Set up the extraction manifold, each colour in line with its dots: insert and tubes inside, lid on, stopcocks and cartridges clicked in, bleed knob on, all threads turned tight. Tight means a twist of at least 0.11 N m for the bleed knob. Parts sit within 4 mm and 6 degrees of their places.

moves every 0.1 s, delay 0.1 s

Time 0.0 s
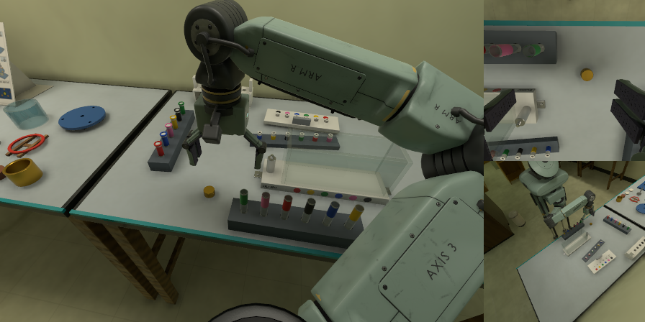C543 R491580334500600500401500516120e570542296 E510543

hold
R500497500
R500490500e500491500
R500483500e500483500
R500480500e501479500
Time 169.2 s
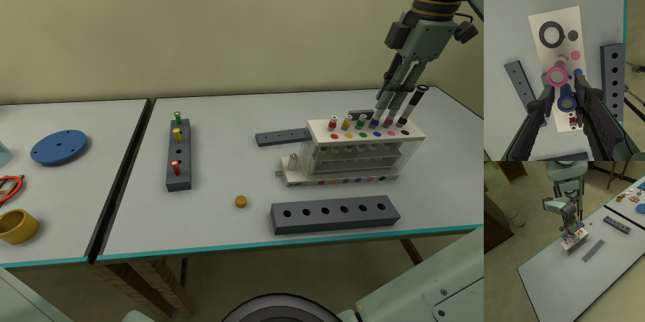C545 R577560358500600500492500400028e582535275 E526546

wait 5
R499500500
hold
hold
hold
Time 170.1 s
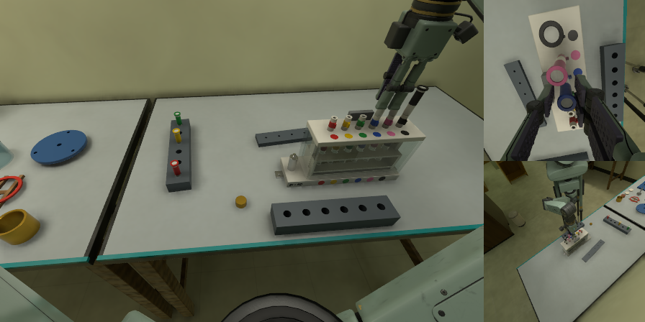C545 R577560358500600500492500400028e582535275 E526546

R493497500
R485494501
R476492502
R471494504
R464497507500501500500
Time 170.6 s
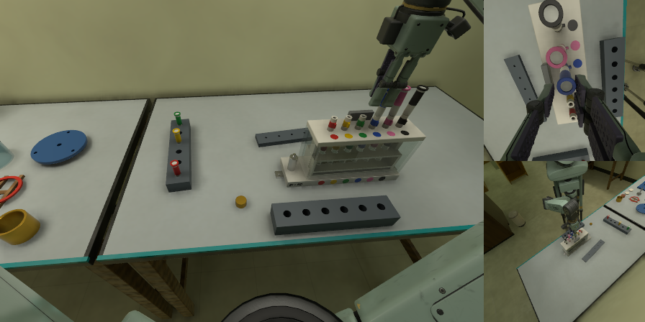C545 R571558358500600500492500400028e581533276 E526546

R458500510500501500504
R452504513500501500500
R450508515
R446511517500501501500
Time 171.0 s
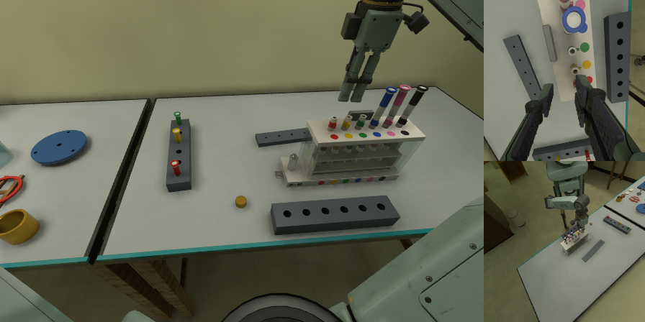C545 R554558362500600500491500400032e577531281 E526546

R442514519
R440516521501502500500e480503532
R440517522
R438520522
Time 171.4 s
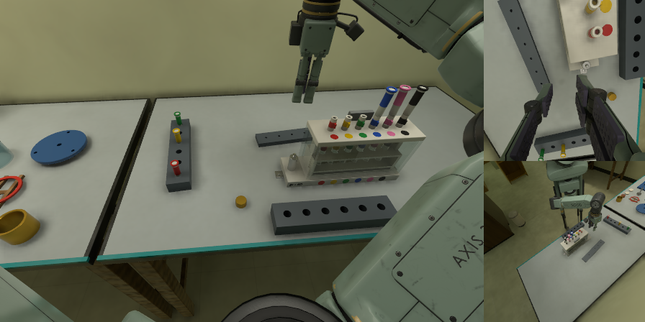C545 R531563369500600500489500401032e569530292 E526546

R437520523500501501500
R436521523
R438521523
R439522523501501500500
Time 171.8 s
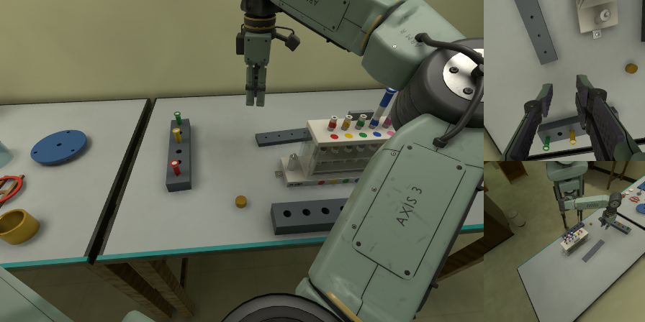C545 R505571378500600499487500401032e556532307 E526546

R440522523501502500500
R440522523
R442521523501501501500
R446520521501501501500
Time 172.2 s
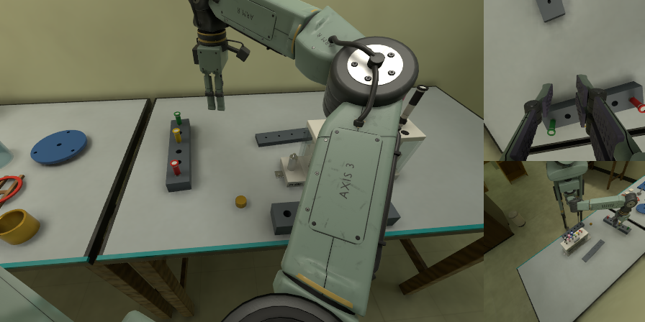C545 R479580387500600499486500401032e537536320 E526546

R449520520
R455518518501501500500
R460516516501501500500
R468512514
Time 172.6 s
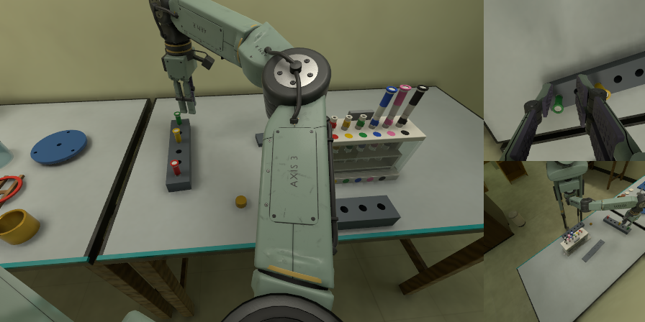C545 R456589395500600499484500401032e512544329 E526546

R476509511
R488505506
hold
R501500501
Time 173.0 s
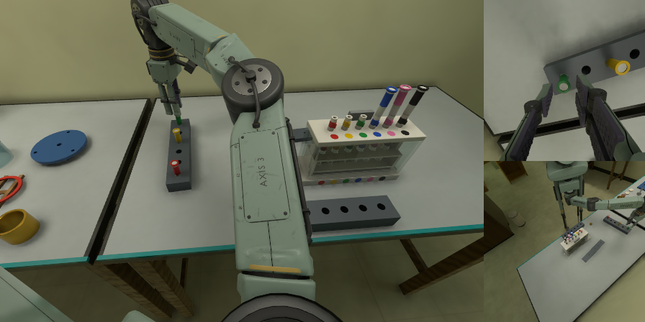C545 R447592399500600500484500401032e504546330 E526546

hold
hold
hold
R499509501
R499519501
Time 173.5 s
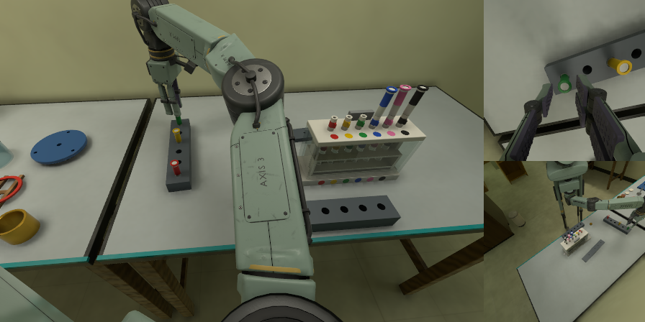C545 R447593399500600500484500401032e505547331 E526546

R500526501
R500525500500501500478
R500517500
R500508500
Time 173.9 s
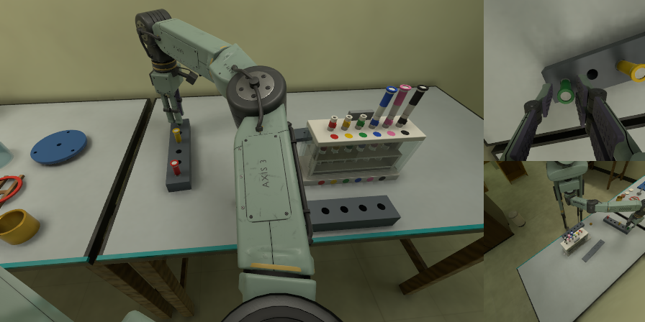C545 R447601399500600500483500401032e506550332 E526546

hold
R500501500
hold
hold
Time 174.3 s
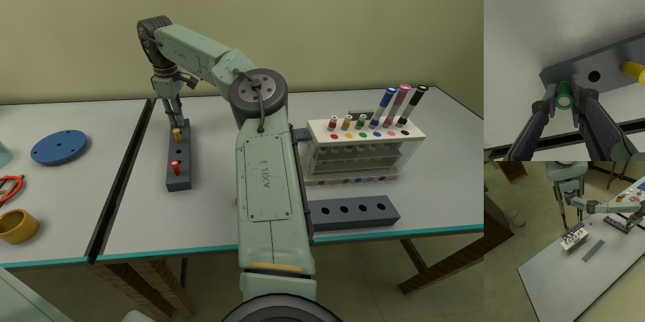C545 R447603399500600500483500401018e507551332 E526546

hold
hold
R500494500
R499487500
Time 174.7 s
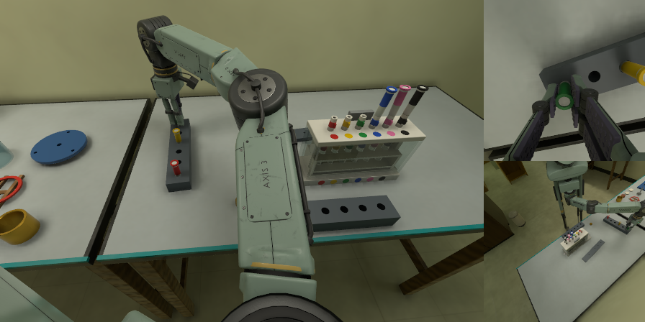C545 R447603399500600500483500401017e507551332 E526546

R499479500
R500476500
R504474500
R509473499
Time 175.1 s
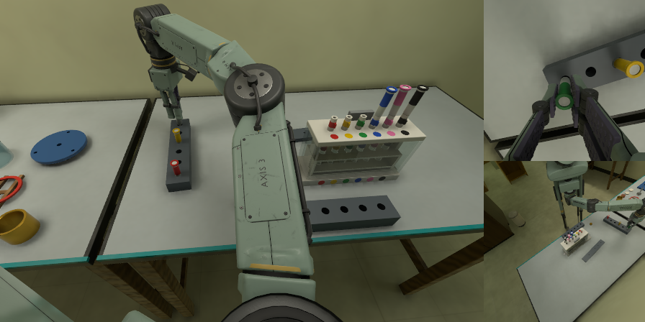C545 R447596399500600500483500401017e505548331 E526546

R520472495
R531471491
R543472486
R551471483
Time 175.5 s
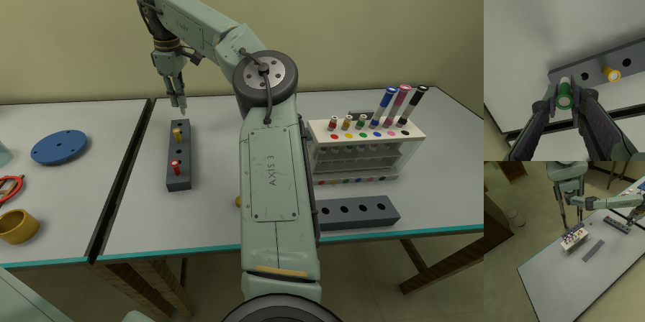C545 R454585398500600501483501401017e511542329 E526546

R557472480
R563472478e554484478
R567473476
R570474475
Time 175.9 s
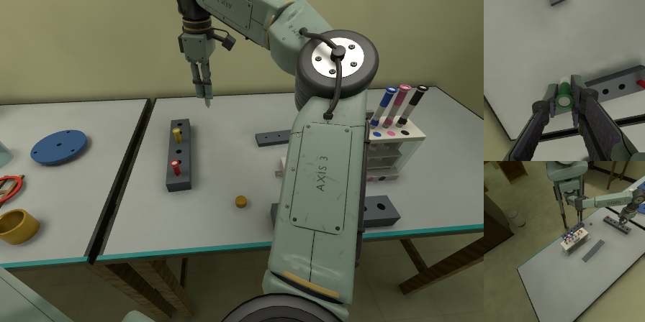C545 R477573390500600501483501401017e533534321 E526546

R572475474
R572476473e547499469
R573477473e545505469
R574479473499501500500e540503467
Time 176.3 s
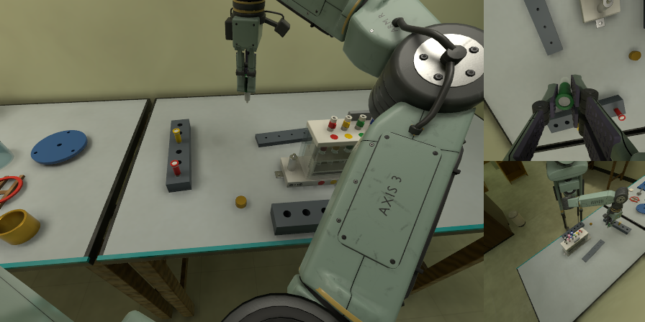C545 R506563380500600501483501401017e554530308 E526546

R572481474
R570483474
R566486475
R562490476
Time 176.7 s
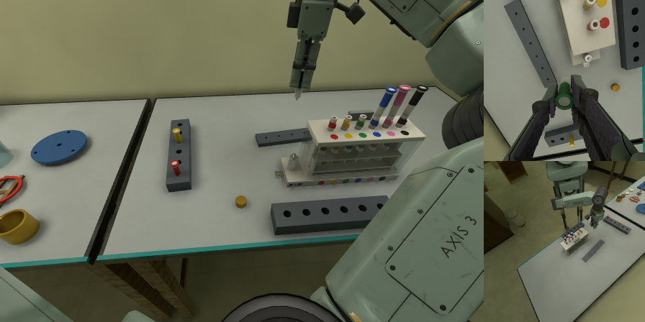C545 R536555369499600501482501402017e569530293 E526546

R558494478
R550499481
R539504485
R531508488499499499500
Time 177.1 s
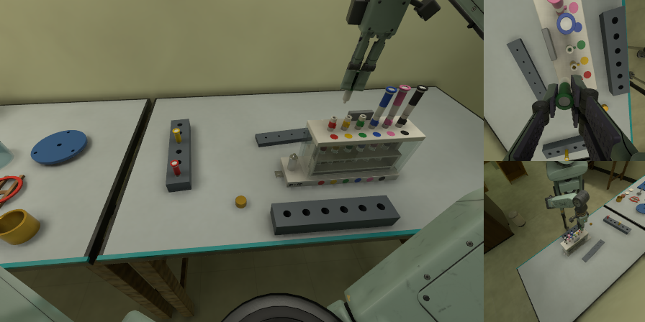C545 R561552359499600501482501402017e578531279 E526546

R519511494
R508511499
R502508501
hold
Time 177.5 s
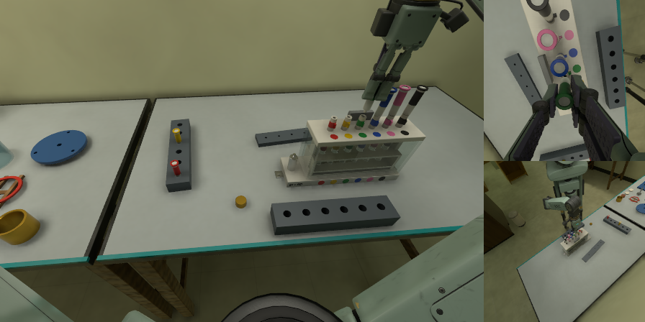C545 R568556357500600500483500401017e581534276 E526546

hold
hold
R500502500
R500504499
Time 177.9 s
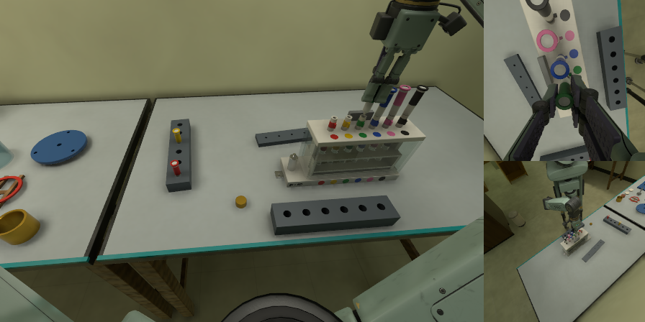C545 R568557357500600500483500401017e581534276 E526546

R500507499501500501500
R500510500
R500516500
R500521501499500500500
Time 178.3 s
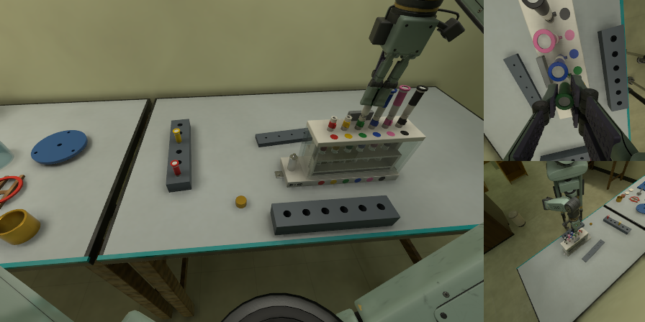C545 R568559357500600501483501401017e582535276 E526546

R501519501
hold
hold
hold
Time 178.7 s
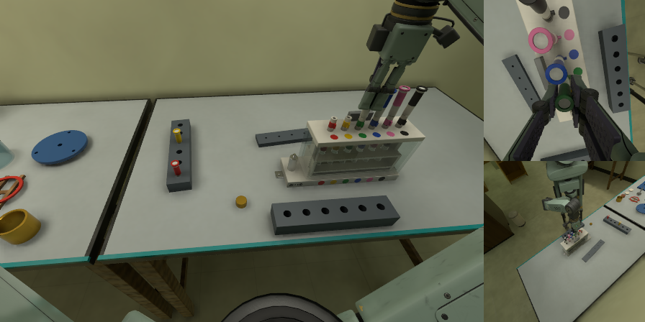C545 R568561357500600501483501402017e583536275 E526546

R500507502
R500501502499499501510
R500499501
R500499500500500500500
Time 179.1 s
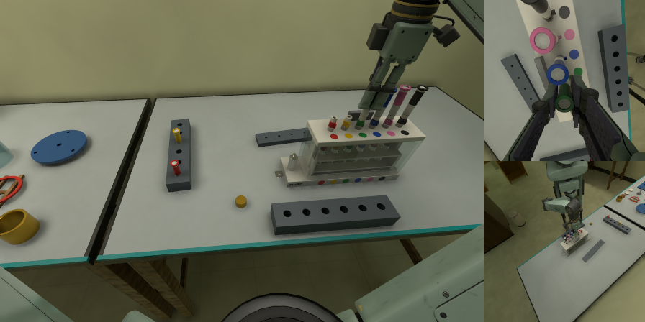C545 R568561357499600500483500401020e583536275 E526546

hold
hold
R500500501
hold
hold
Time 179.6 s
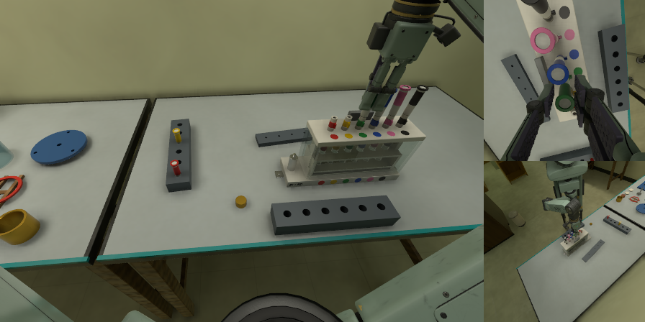C545 R568560357500600500483500401028e582535275 E526546

hold
R493497501
R485494503500499500500
R476492505500498500500
R471493506500498500500
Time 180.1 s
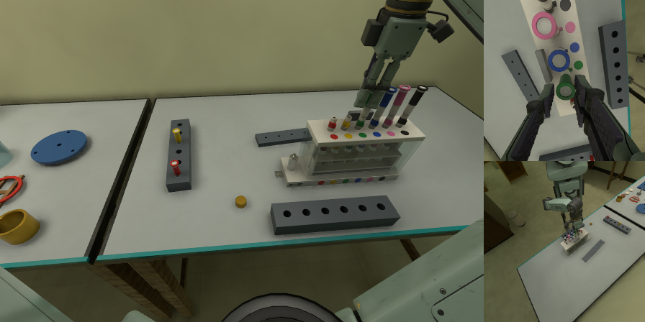C545 R564559358500600500484500401028e582534276 E526546

R464496507500497500500
R459500508500497500504
R452505510500496500500
R447509511500496500500
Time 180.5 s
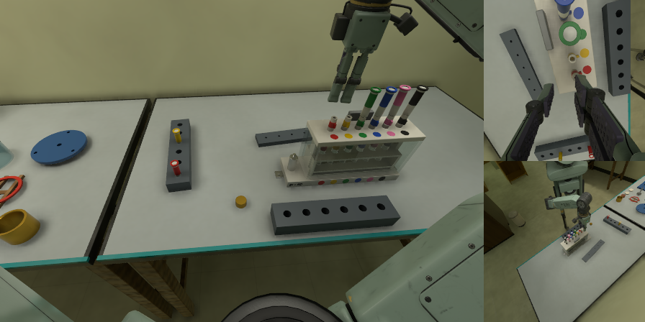C545 R549558361500600500488500401031e578532281 E526546

R444513511500495500500
R442516511500495501500
R440519511500495501500
R439520511500495501500
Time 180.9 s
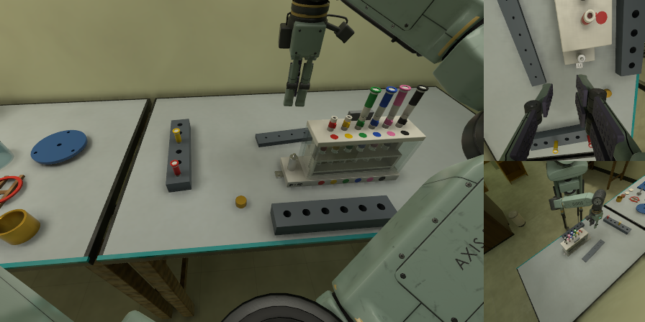C545 R525563365500600500494500400032e571531291 E526546

R438521511501495500500e477506532
R438523511501494500500
R436525512500494501500
R438524512500495501500
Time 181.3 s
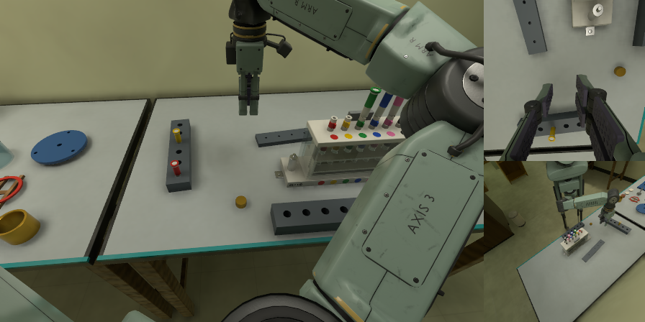C545 R500573369500600500502500400032e561533304 E526546

R439523511500495500500
R442523510501495500500
R445523510501495501500
R448523510501495501500
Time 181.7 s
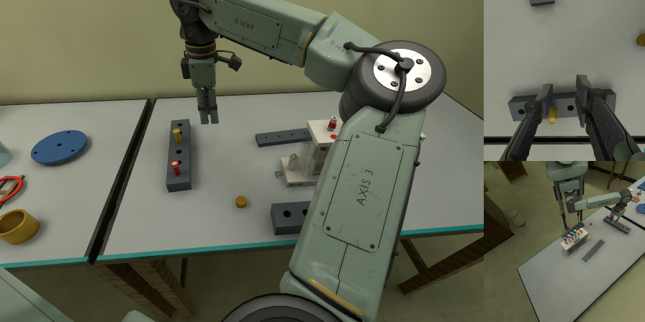C545 R475582373501600500510500400032e546535316 E526546

R454520509500495501500
R458517508500496501500
R467514507501497500500
R475511505501498500500
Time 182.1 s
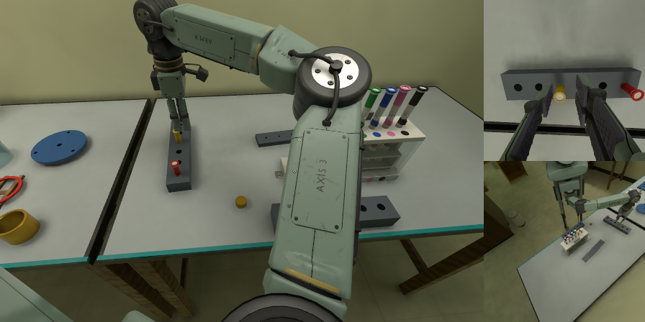C545 R456590377500600499516499401032e531540325 E526546

R486506502
R496502501
hold
hold
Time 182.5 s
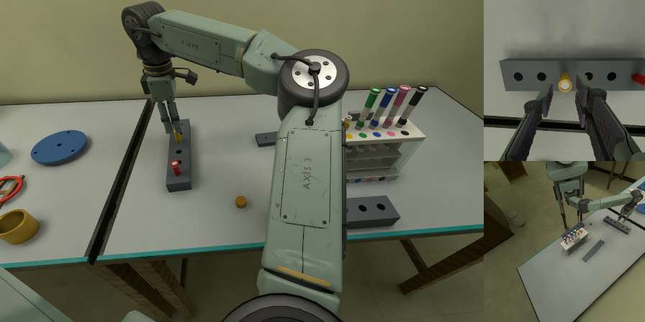C545 R451593378500600500517500401032e525542327 E526546

R500510500
R500520500e504512504
R501527500
R500525500500500500478
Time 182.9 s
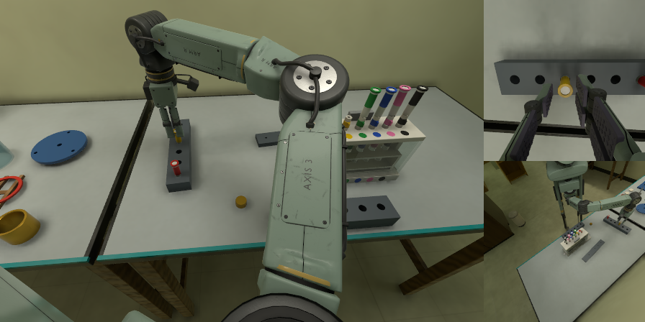C545 R451598378500600500517500401032e526544328 E526546

R500517500
R500508500
hold
hold
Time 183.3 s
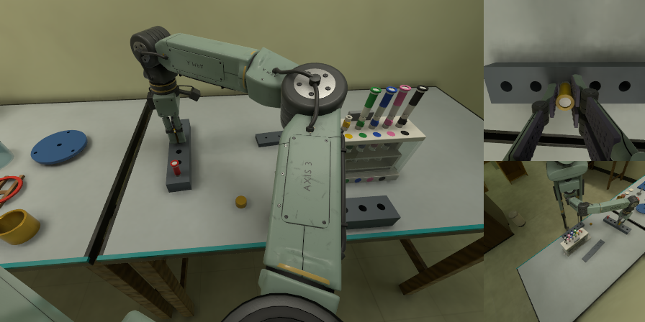C545 R451604378500600500517500401018e527547329 E526546

hold
R499495500
R499488500
R499480500
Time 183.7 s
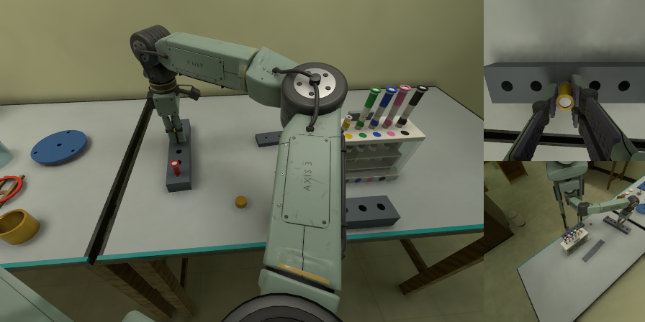C545 R451603378500600500517500401017e527547328 E526546

R500475500500501500500
R504473501500502500500
R511472500500502500500
R522470499500503500500
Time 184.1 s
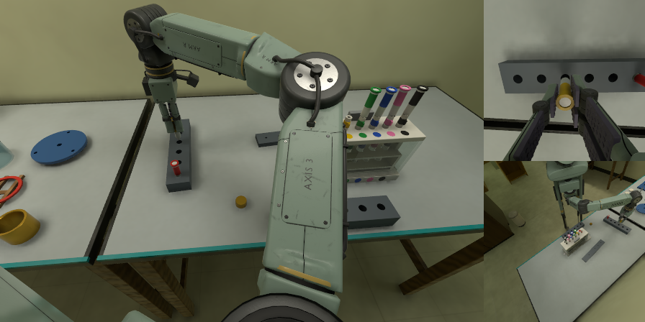C545 R452592378500600500516500401017e526543327 E526546

R532469496500503500500
R544469493500503500500
R552469490499503500500
R559469488499504500500
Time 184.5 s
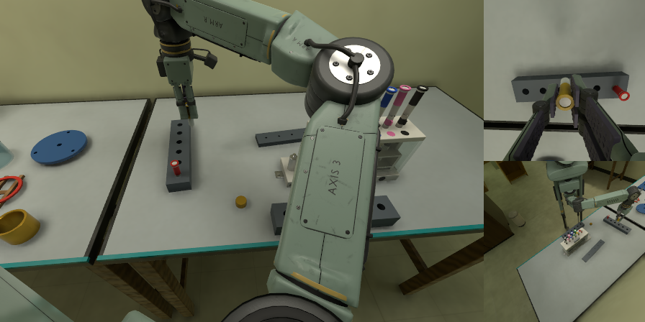C545 R466580376500600501511501401017e534536322 E526546

R564470487499504499500e542489471
R568471486499504499500e542491467
R573471484499504500500e541492464
R574473483499504500500e538494463
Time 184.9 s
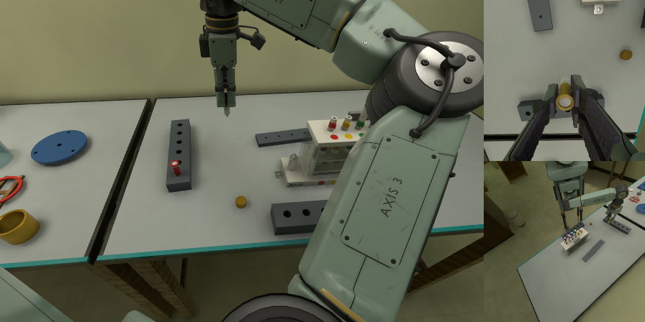C545 R497566370499600500505500400017e556530306 E526546

R574474484500504499500e535496463
R573476484500504499500
R569480484499504499500
R567484484499504500500
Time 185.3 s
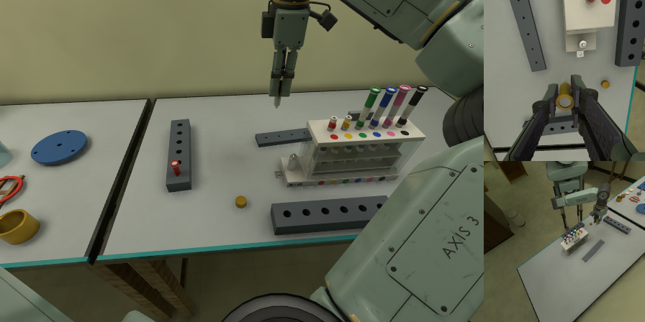C545 R523557364499600501500501400017e567529294 E526546

R564487485499504500500
R558492487500503499500
R551497489500503499500
R540503491e512508486
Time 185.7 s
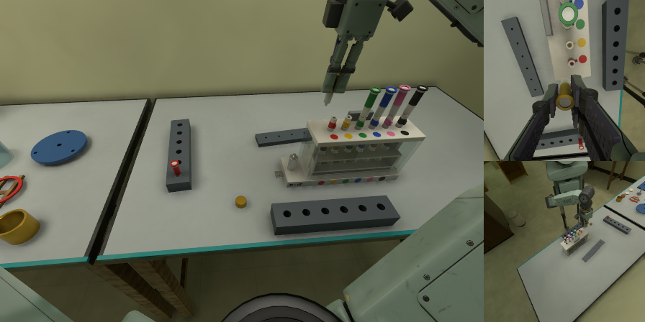C545 R549552358500600501495501400017e575529282 E526546

R530507494499502500500e510509490
R519512497e508508494
R509512500500501499500e506506496
R503509500
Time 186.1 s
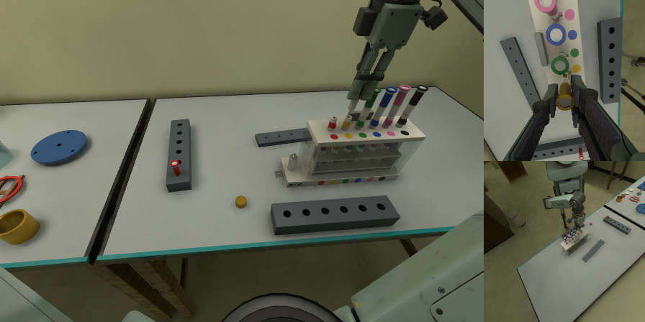C545 R560555356499600500493500400017e580532277 E526546

hold
hold
hold
R499501501500501500500
R499503501
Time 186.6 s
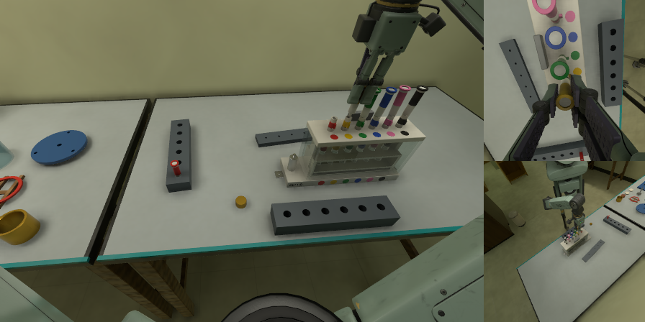C545 R560557356500600500492500400017e581534277 E526546

R500507500
R500511500
R500516500
R501521500499500501500
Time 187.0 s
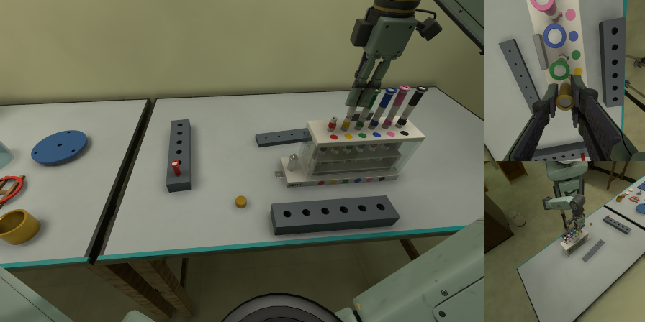C545 R560559356500600501492501400017e582534277 E526546

R502520501
R501516501
hold
hold
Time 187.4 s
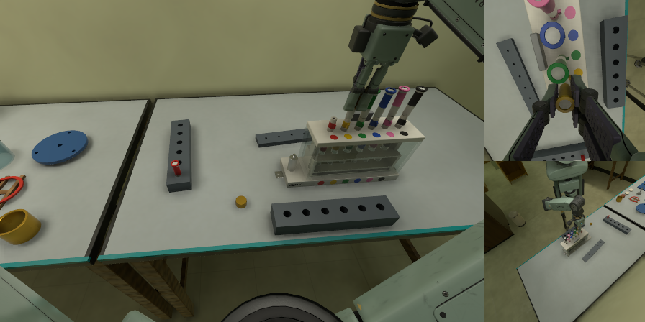C545 R560561356500600501491501400017e583536276 E526546

R501506501
R501500501499500500511
R501499501
R500498500
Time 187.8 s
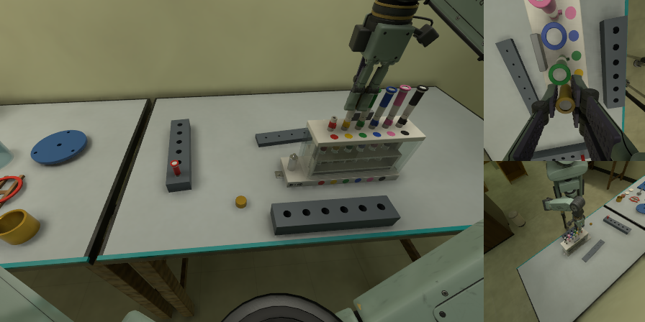C545 R560561356500600500491500400021e582535276 E526546

hold
hold
hold
R493497501
R486494502
